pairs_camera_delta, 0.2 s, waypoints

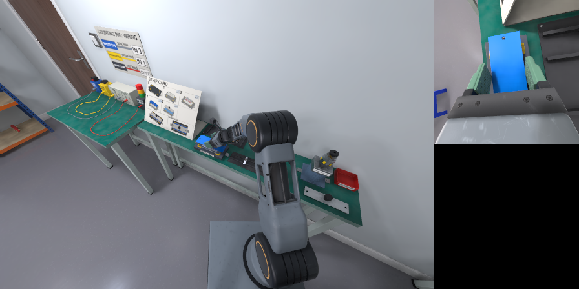R -38 -23 829, -67 16 72, 48 -65 59, 66. Base. Camera 667, 0 -67 -74

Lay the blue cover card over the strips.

position x=+0 y=+6 z=+7 rotation rx=+0.1 ry=+0.0 rz=+0.0 grip=-2 | base forward=+0 left=+0 turn_left=+0.0
